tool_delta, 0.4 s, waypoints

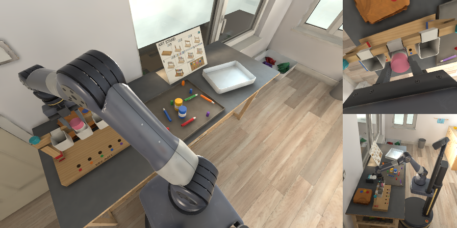R -412 538 355, 9 99 -11, 78 0 63, 47. Base. Camera 784, 0 80 60, 100 0 0

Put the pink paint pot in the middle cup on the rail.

R502500516500500500494 B500500500
